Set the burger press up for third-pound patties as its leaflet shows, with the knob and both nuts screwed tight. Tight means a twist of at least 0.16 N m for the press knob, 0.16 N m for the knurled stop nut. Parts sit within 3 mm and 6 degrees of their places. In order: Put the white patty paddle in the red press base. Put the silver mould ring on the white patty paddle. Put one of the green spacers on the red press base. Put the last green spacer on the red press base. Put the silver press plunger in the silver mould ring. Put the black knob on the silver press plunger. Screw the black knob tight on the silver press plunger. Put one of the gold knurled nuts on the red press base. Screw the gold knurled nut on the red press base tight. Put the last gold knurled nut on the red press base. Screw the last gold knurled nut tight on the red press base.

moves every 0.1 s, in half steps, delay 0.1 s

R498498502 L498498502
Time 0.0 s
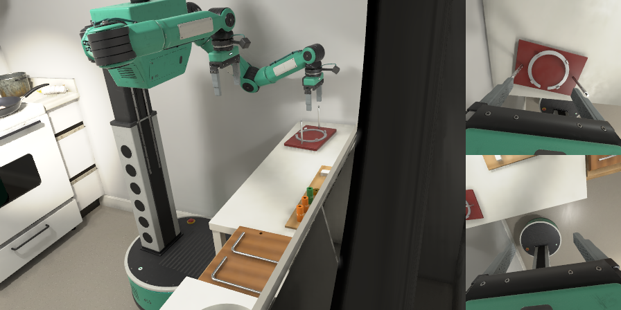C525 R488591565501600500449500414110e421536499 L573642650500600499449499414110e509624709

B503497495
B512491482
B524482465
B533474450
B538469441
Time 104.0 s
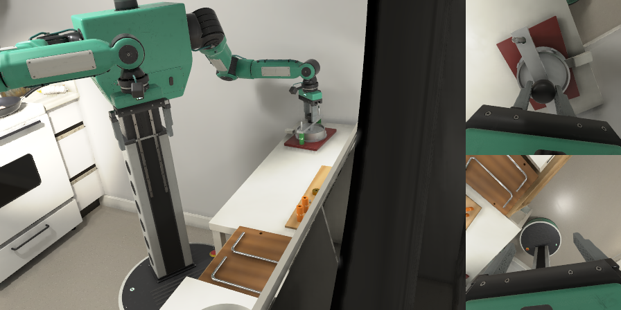C525 R439591470500600500412500452110e348537448 L568658647500600500462500593041e484602689

L498498502500504500520
hold
hold
hold
L498498500
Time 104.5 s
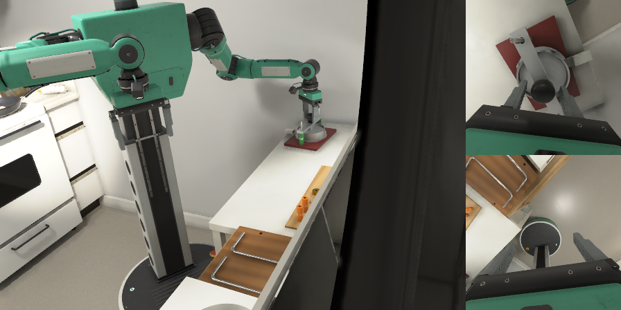C525 R439591471500600500412500452110e348536448 L568658647500600500464500593060e485602689

hold
hold
L496476499
L497454495500502500500
L496432479500508500500e515488505
L493424458500514500500
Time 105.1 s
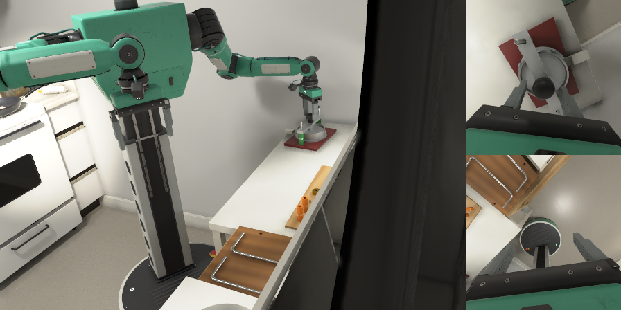C525 R439591471500600500412500452110e348536448 L568653647500600500465500594060e485600690

L489440426500524500500
L487464401500532500486
L484486386500534500500
L484502382500534500500
L482514384500534502500
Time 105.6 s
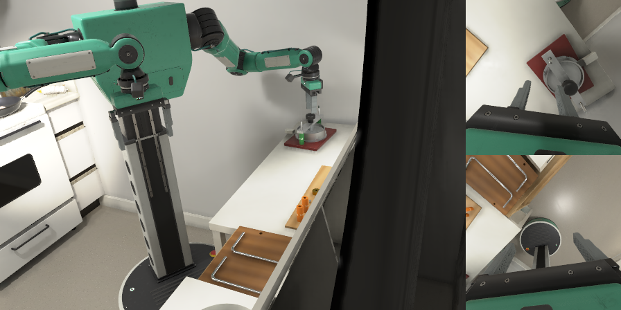C525 R439591470500600500412500452110e348536448 L565640625501600500488500599046e498598689

L482522386498532502500e579508458
L482526384498532500500e580510450
L484530386498532500500e584506444
L484532386498532500500e585504437
L482534386498532500500e583506426
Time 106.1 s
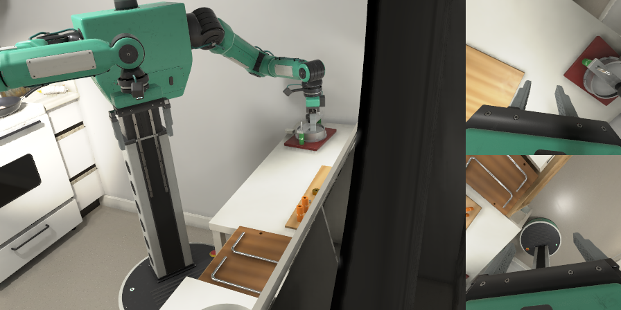C525 R439591471500600500412500452110e348536448 L561646596500600501516499599046e520599677

L481534388498532502500e575512418
L483534390498532502500e563524409
L483536388498532500500e546538399
L481536388498530500500e529550394
L481536388498530500500e515554393
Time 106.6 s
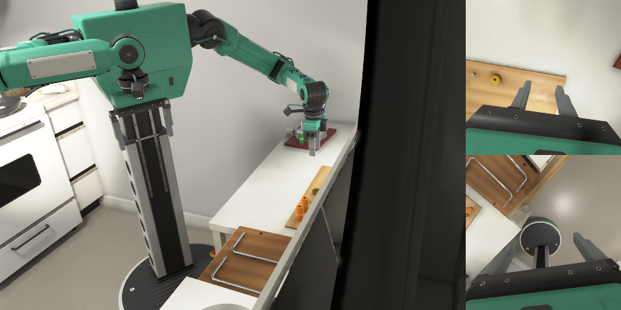C525 R439591470500600499412500452110e348536448 L557656565500600501545499589046e539604654

L482534392498528502500e506552395
L483530406498524502500e499542408
L485524427498520500500e497532428
L490516451498514500500
L494508470498508500500
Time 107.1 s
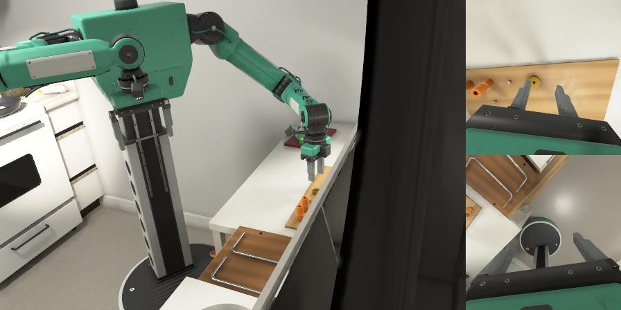C525 R439591470500600500412500452110e348536448 L553666536500600501567500574046e541615629

L497502487498504500500
hold
L498498500
hold
hold
hold
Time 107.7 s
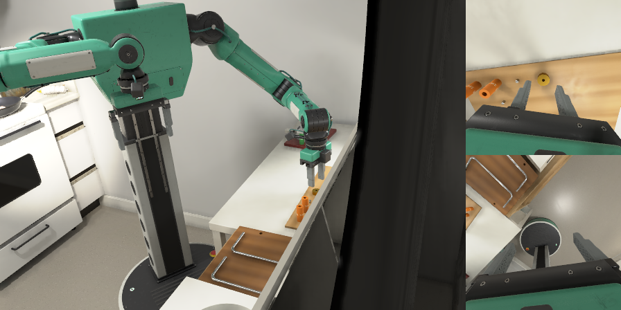C525 R439591470500600500412500452110e348536448 L552667532500600500570500571046e541617625

L500512502
L500526502
L497536503500502500500
L497538503
R498498502 L498528502
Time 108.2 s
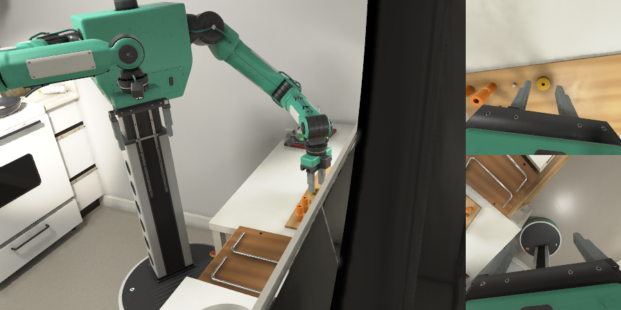C525 R439591470500600500412500452110e348536448 L552673532499600500571500571046e540618625

L498518502
hold
hold
L500498500498500498460
L500498502498500498460
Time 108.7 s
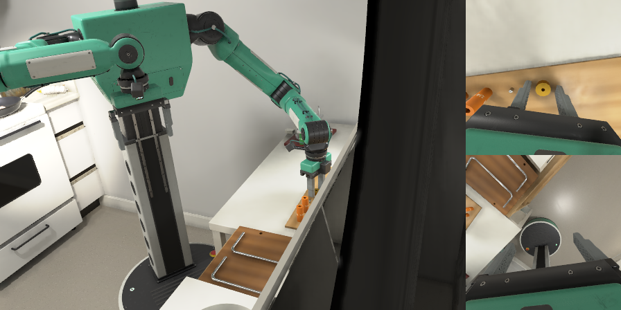C525 R439591470500600500412500452110e348536448 L552677532499600500571500571046e539619625

L498498502500500500466
hold
L498494500
L498482500
L500466502e503498497
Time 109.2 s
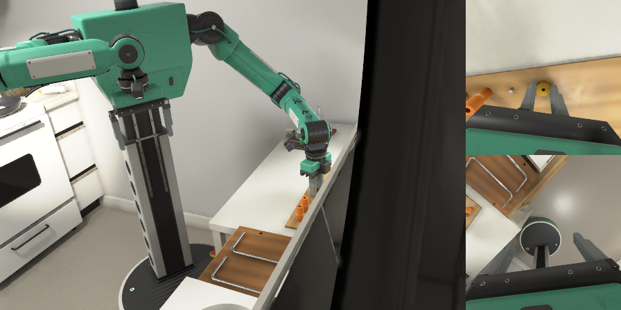C525 R439591470500600500412500452110e348536448 L552676532500600500571500571025e539619625

L500456502
L498454502
L498462502
L498476502
L498488500
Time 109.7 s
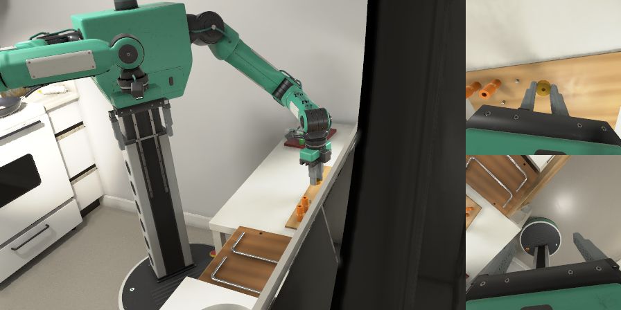C525 R439591470500600500412500452110e348536448 L552667532500600500571500570025e541617625

hold
hold
hold
L500478510500494500500
L499458522500484500500
L499450551500462500500e496490540
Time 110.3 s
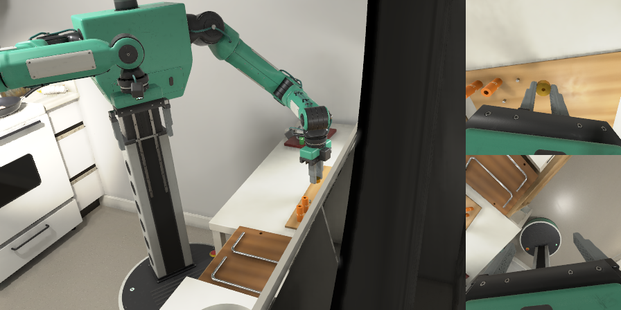C525 R439591470500600500412500452110e348536448 L552664533500600500570500572025e541616626

L500452578500442500500e484492564
L503456593500430500500e489478579
L502462595502426500500e498458585
L502466597502424498500
L504470597502426498500e483454586
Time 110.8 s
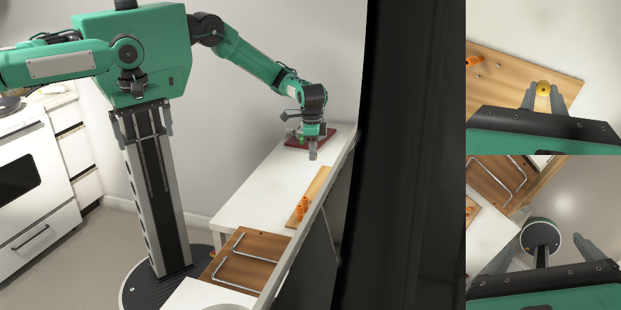C525 R439591471501600500412500452110e348536448 L553652553500600499523501597025e540609645

L502472595500426500500e470466584
L502472595500426500500e451484575
L500476596502424500500e446484572
L500478594502424500500e443486565
L501482592502426500500e441482563
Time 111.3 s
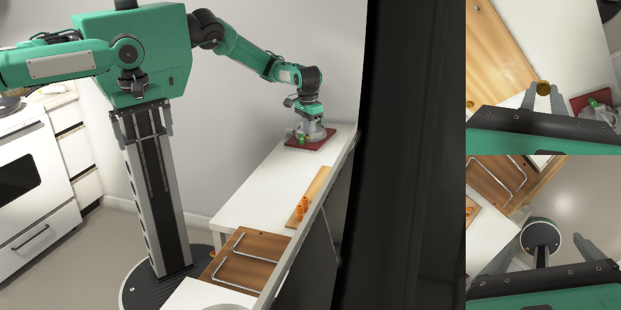C525 R439591471500600500412500452110e348536448 L554645578500600499454501589025e528602668

L501484592502426500500e429496554
L501486592502424498500
L501492590500424498500
L500498588500424500500
L500506586502426500500
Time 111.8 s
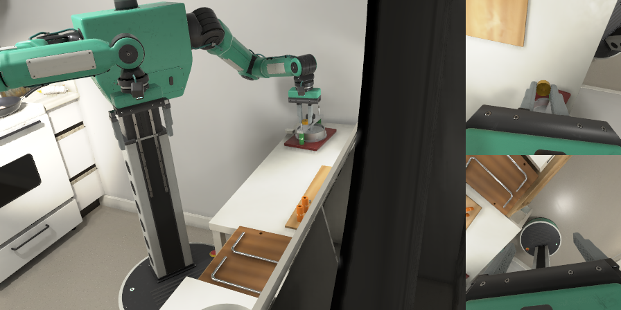C525 R439591471500600500412500452110e348536448 L555641603501600499407501538025e507603682

L499514582502428500500
L498516575500430500500
L498516565500438500500
L497516551502452500500
L499512533502468500500
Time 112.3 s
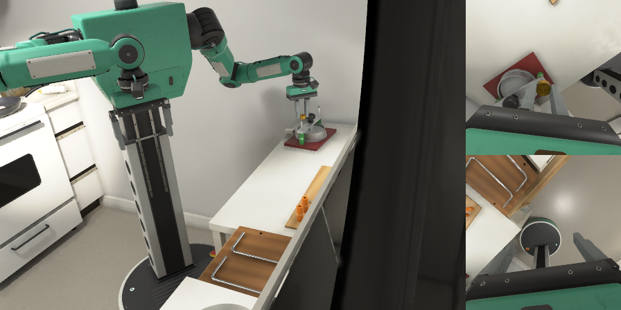C525 R439591471500600500412500452110e348536448 L555645624500600499404500473025e486610683

L498506520500480498500
L498502510
L497498503500498500500
hold
hold
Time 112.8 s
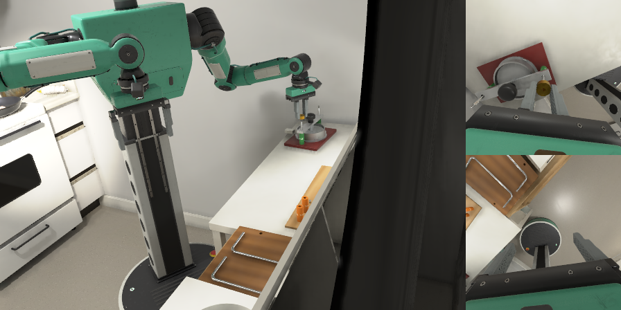C525 R439591470500600500412500452110e348536448 L555647629500600500410500457025e482612682

L498500502
L498504502
L498506502
L498508502
L498510502
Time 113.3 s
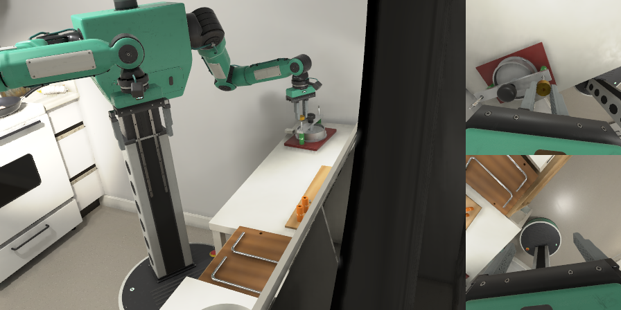C525 R439591471500600500412500452110e348536448 L555648629500600500410500457025e481612682

L498510502
L498508502
L498504502
hold
hold
L500502502500544500500e508478518
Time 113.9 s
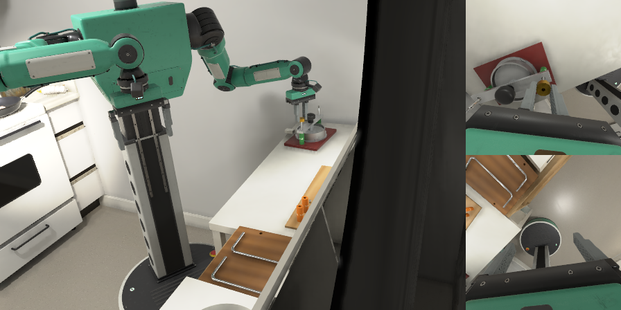C525 R439591470501600500412500452110e348536448 L555650629500600500410500457025e481612682

L500502502500588500500
L498502502500602500500
L498502502500602500500e523444536
L498502502500604500500e513472517
L498502502500606500500e502496502
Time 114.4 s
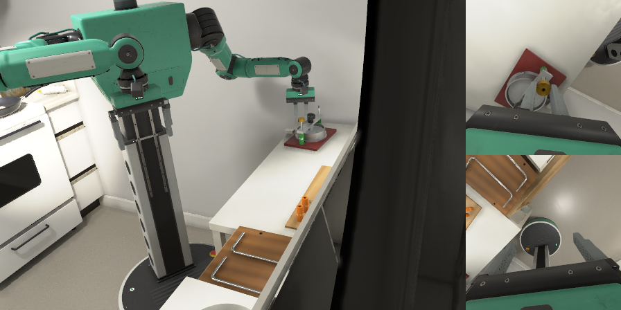C525 R439591471501600500412500452110e348536448 L555650629500600500401500516025e485600690

L498502502500606502500e499504496
L498502502500604502500e502500498
L498502502500604500500e502498500
L498502502500598500515e499508496
L498502502500562500511e495514493
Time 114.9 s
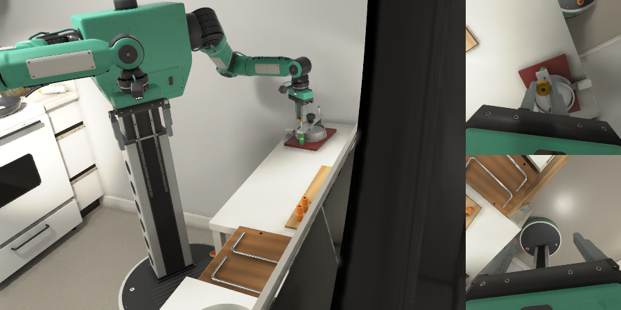C525 R439591470501600500412500452110e348536448 L555650629500600500468500595025e486599691

L498502502500522500500
hold
L498498502500492500500
L498498502500452500500
L498498502500410500500e478560460
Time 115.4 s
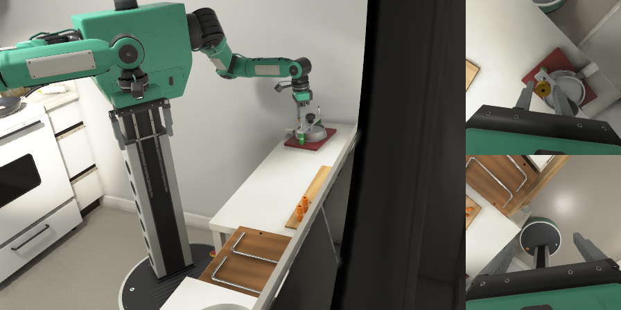C525 R439591471500600500412500452110e348536448 L555651629500600500493500600036e485601690

L498498500500390500500
L498498500500386500500e484548462
L498498502502388498500e495516485
L498498502502386498500e503498503
L498500502500386500500e505494505
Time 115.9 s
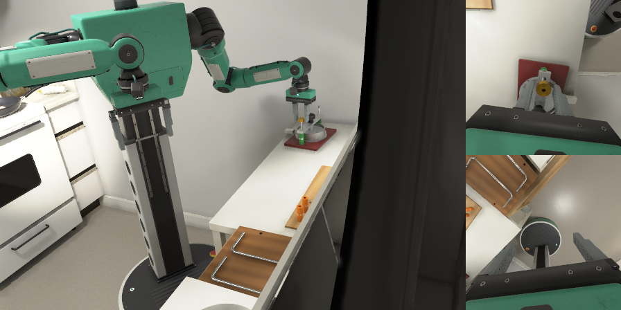C525 R439591470500600500412500452110e348536448 L555650629500600500414500551036e480613681

L498498502500388500500e503498503
L498498502500388500500e502502498
L498498500500386498500e501506496
L498498500500386498500e499506494
L498498502500388500500e502496502
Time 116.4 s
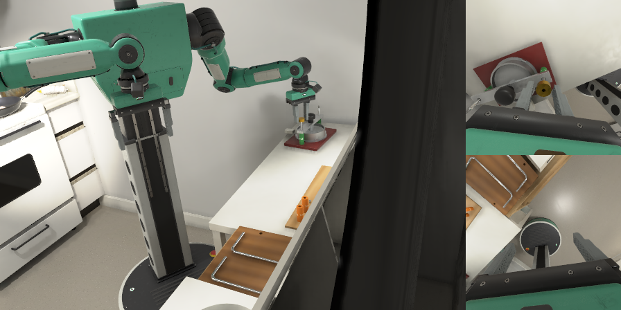C525 R439591470500600500412500452110e348536448 L555650629500600500415500448036e480613681

L498498502500388500500e503494505
L498500502500388500500e502498502
L498498502500386498500e500502500
L498498502500386498500e500502500
L498498500498388500500e502500500
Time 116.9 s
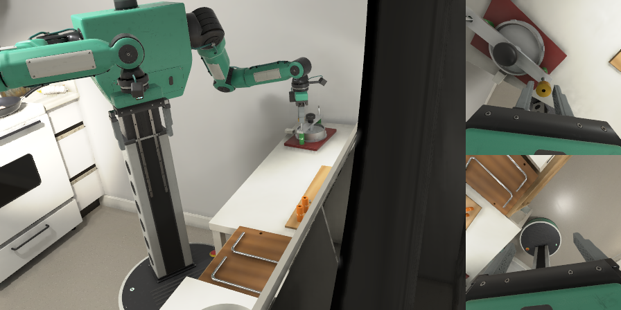C525 R439591471500600500412500452110e348536448 L555650629500600500504500400036e480613681

L498498502498388500500e502500498
L500498502500386498500e501502496
L498498502500386498500e499506494
L498498502500388500500e503498503
L498498502500396500500e502500500
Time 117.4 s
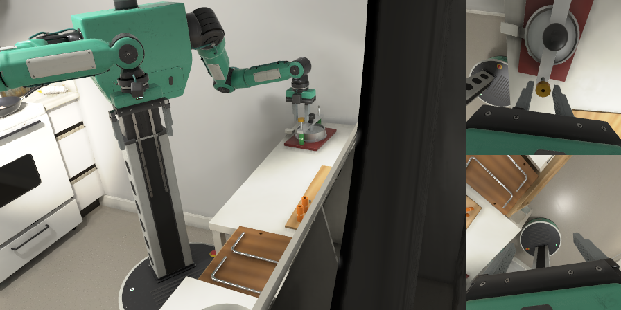C525 R439591471500600500412500452110e348536448 L555650629500600500590500456036e480614681

L498500500500434500500
L498500500
hold
hold
L498498502500500498464
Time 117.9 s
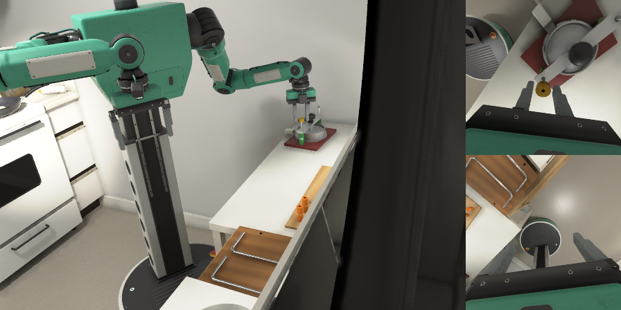C525 R439591470500600500412500452110e348536448 L555651629499600500600501505036e480615680

hold
hold
hold
L498498502500526500500e510478519
L498498502500572500500
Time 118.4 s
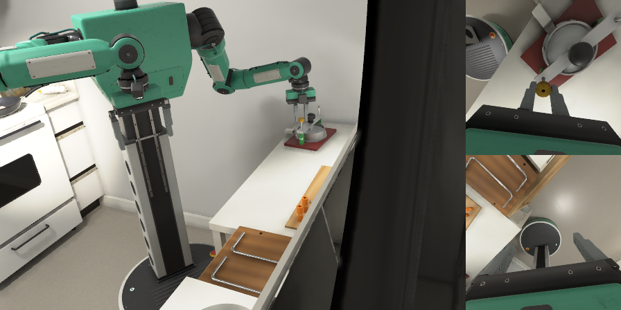C525 R439591470500600500412500452110e348536448 L555651629500600500600500505027e480615680

L498498502500602502500
L498498502500612502500
L498498502500614502500e522452529
L498498502500614500500e510482510
L498498502500612500500e505490505
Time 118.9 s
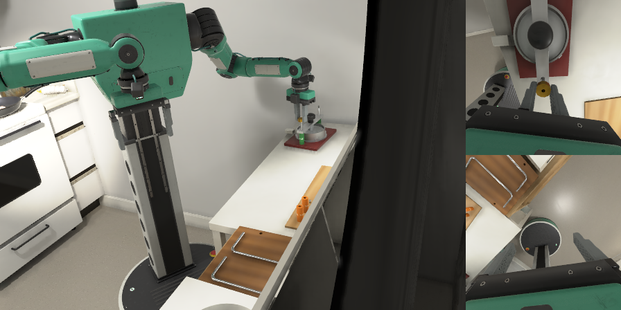C525 R439591471500600500412500452110e348536448 L555651629500600500559500419025e485600690

L498498502500612502500e505494503
L498498502500614502500e502500498
L498498502500614500500e499508496
L498498502502612500500e502502498
L498498502502612500500e504498501
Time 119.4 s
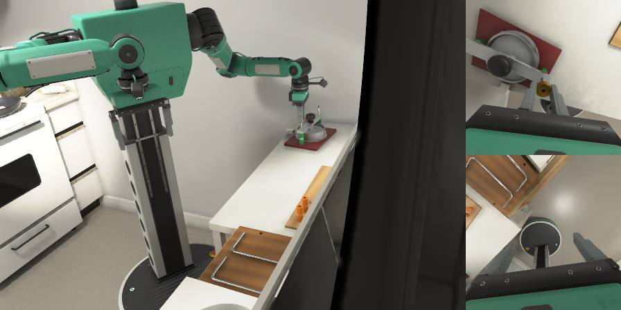C525 R439591470500600500412500452110e348536448 L555651629500600499457500410025e485599691

L498498502500614500500e502498500
L497498503500614500500e502502498
L497498503500612500500e503502497
L497498503502612500500e502502498
L497498503502614500500e502502498
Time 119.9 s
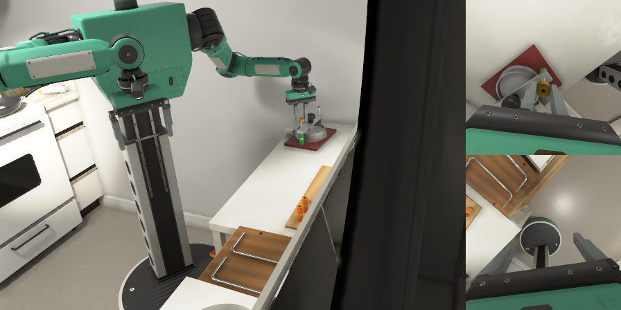C525 R439591470500600500412500452110e348536448 L555651629500600500400500494025e485599691

L498498502500614502500e502502498
L498498502500612500500e506494501
L500498502500612500500e508494502
L499498504502614500500e502504498
L500498502500614500500e499508494
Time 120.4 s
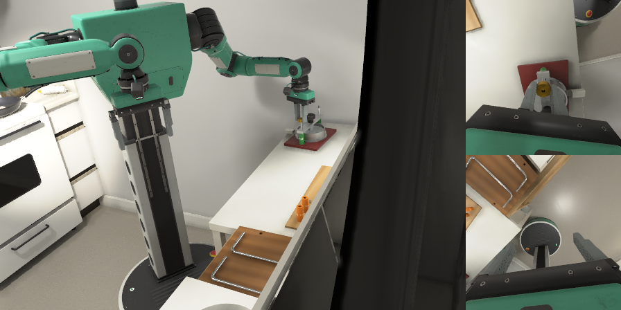C525 R439591470500600500412500452110e348536448 L555651629500600499447501585025e485599691

L500498502500586500515e501504496
L500498502500542500511
L498498502
hold
L498498502500474500500
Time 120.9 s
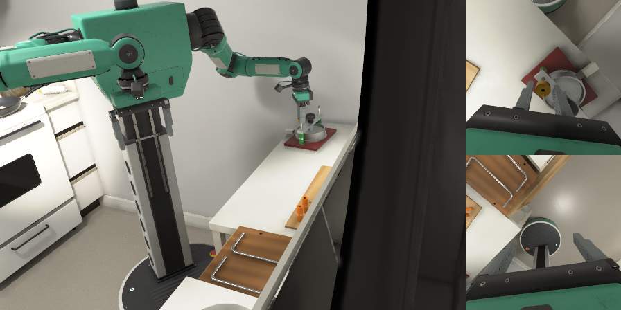C525 R439591471500600500412500452110e348536448 L555651629500600499495501600036e485599691

L498498502500428500500e482550470
L498498502500398498500
L498498500502388498500
L498498500500386500500e490538469
L498498500500388500500e500510492
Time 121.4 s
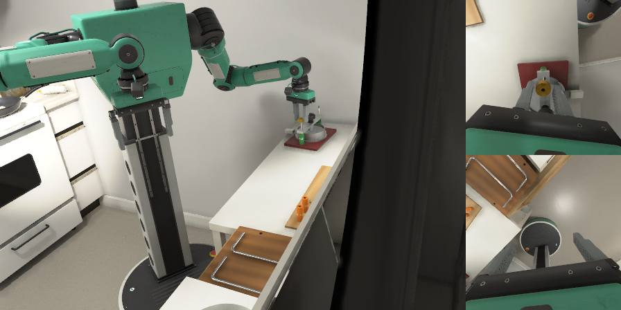C525 R439591471500600500412500452110e348536448 L555651629500600500434500575036e480612683

L498500502500388500500e502500498
L498500502500388500500e502500498
L498498502500386500500e502500500
L498498502500386500500e504500501
L498498502500386498500e502502498
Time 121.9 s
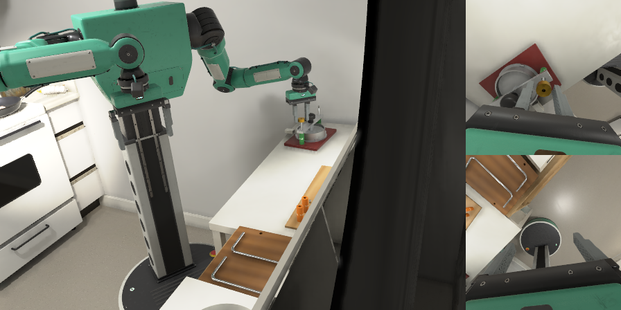C525 R439591471500600500412500452110e348536448 L555651629500600500405500468036e480613681

L498498502500386498500e501504496
L498498500500386500500e503496503
L498498500500388500500e505494503
L498498502500388500500e502500498
L498498502500386500500e499506496
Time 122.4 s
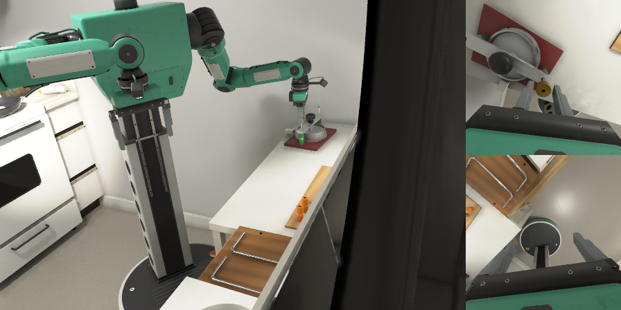C525 R439591470500600500412500452110e348536448 L555651629500600500483500401036e480613682

L498498502500386500500e501504496
L498498502500388498500e500502500
L498498502500386498500e500500502
L498498502500386498500e503496505
L498498502500388500500e503494505
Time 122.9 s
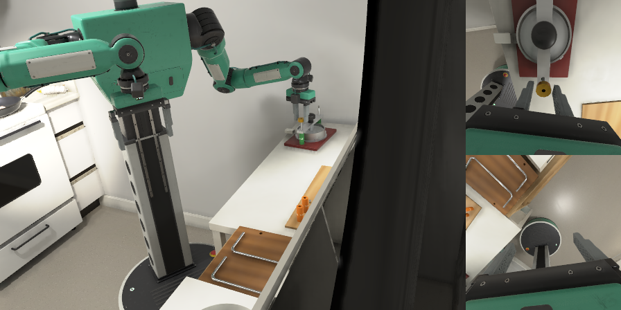C525 R439591470500600500412500452110e348536448 L555651629500600500579500438036e480614681

L498500500498388500500e502498500
L498500500500412498500e500502498
L498498502500458498500
L498496502500490500500
hold
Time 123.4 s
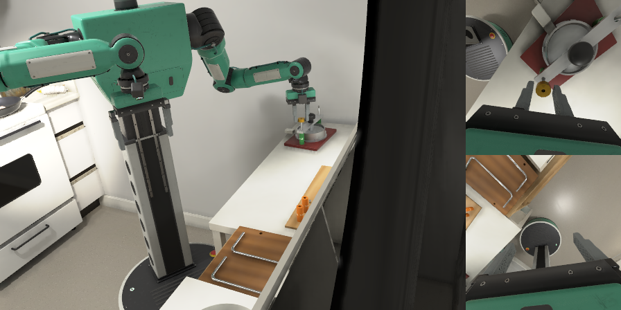C525 R439591470500600500412500452110e348536448 L555651629500600500600500505036e480613681

hold
L498500502500500500464
hold
hold
hold
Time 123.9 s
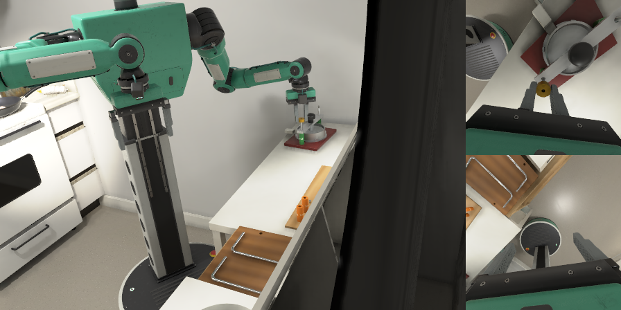C525 R439591470500600500412500452110e348536448 L555651629500600500600500505026e480613681

L498498502500526500500
L498498502500572500500
L498498502498602500500e528430549
L498498502500612502500
L498498502500614500500e519458525
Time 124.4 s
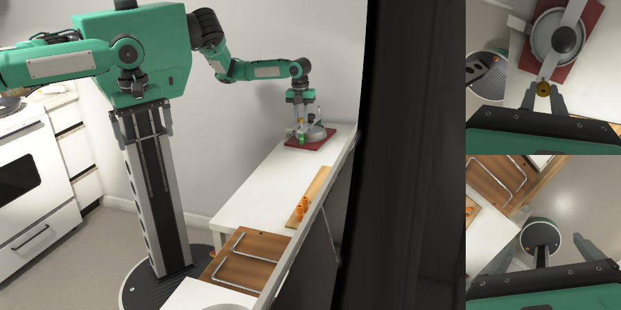C525 R439591471500600500412500452110e348536448 L555651629500600500588500452025e483605687

L498498502500614500500e503494503
L498498502500614502500e504500499
L498498502500614502500e504498501
L498498502502614500500e504500499
L498498502502614500500e504498501
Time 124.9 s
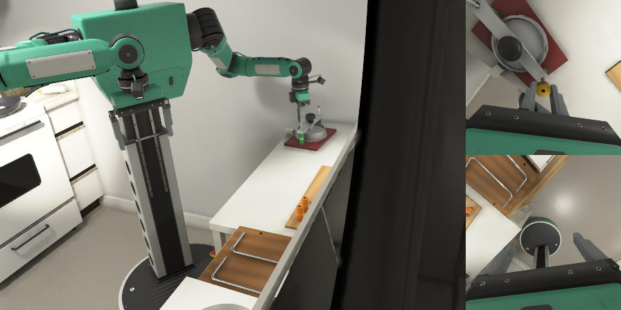C525 R439591470500600500412500452110e348536448 L556651629500600499510499400025e485600691

L498498502500612500500e504498501
L497498503500614500500e502502498
L497498503502614500500e501506496
L497498503502614500500e506494501
L497498503500614500500e505492503
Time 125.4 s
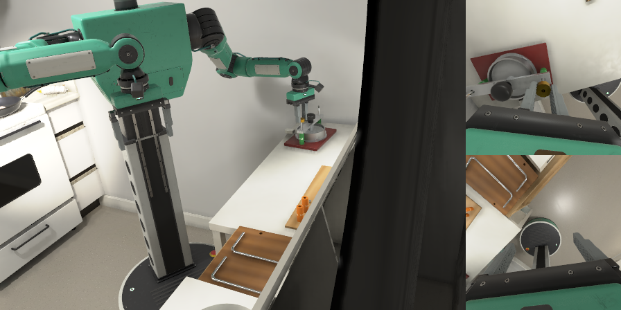C525 R439591470500600500412500452110e348536448 L555651629500600499412500453025e485600691

L497498503502614500500e504500499
L497498503502612500500e501508494
L497498503500614500500e499508494
L499498504500612500500e506496501
L499498504502614500500e507492504
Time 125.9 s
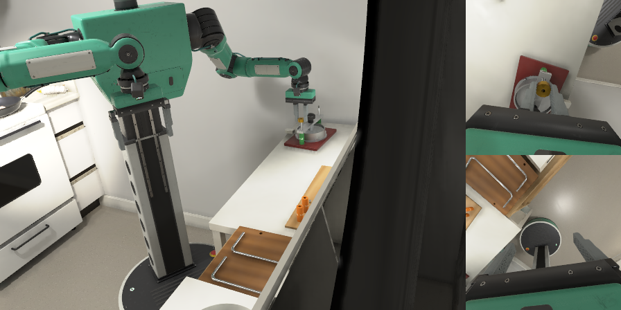C525 R439591470500600500412500452110e348536448 L555651629500600499416501555025e485600690

L499498504500614500500e504498499
L500498502500614500500e501506496
L500498502502588500515e508498500
L500498502500544500511
hold
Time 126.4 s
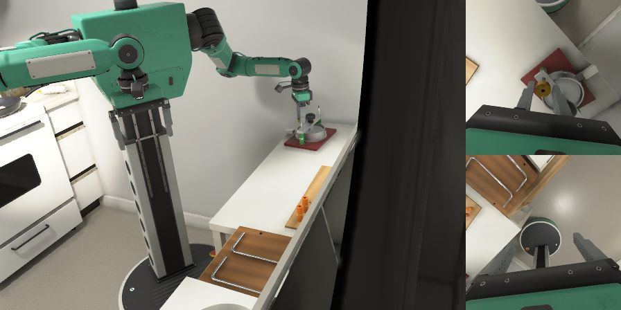C525 R439591471500600500412500452110e348536448 L555651629500600500494500600040e485599691

L498498502500500500500
L498498500500474500500
L498498500500428500500e484548472
L498498502500396500500
L498498502500388498500e473574445
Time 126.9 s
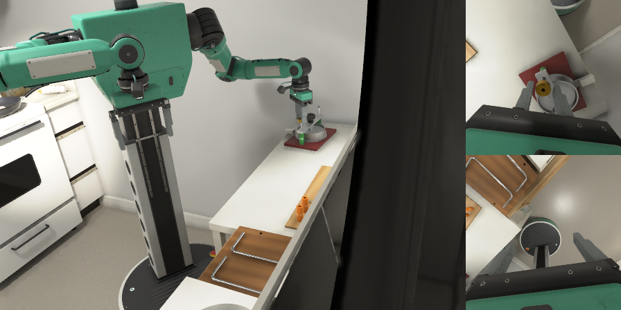C525 R439591471500600500412500452110e348536448 L556651629500600499460501592036e484603689

L496498499502388500500e484550462
L496500499500388500500e499514487
L500500502500388500500e503496503
L500498502500388500500e503496503
L498498502502388500500e504500499
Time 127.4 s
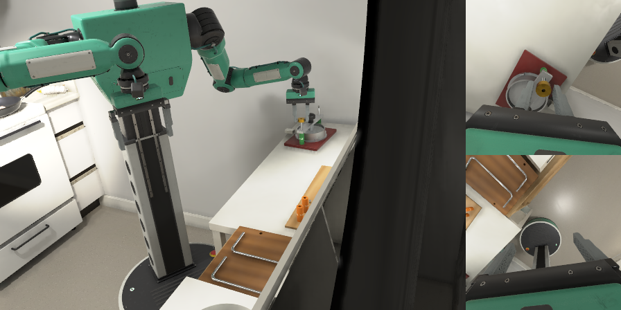C525 R439591470500600500412500452110e348536448 L555651629500600499400500510036e480613681

L498498502502386500500e502504498
L498498502500386498500e499506496
L498498502500388498500e502498502
L498498502500388500500e503496503
L498498502500388500500e502500498
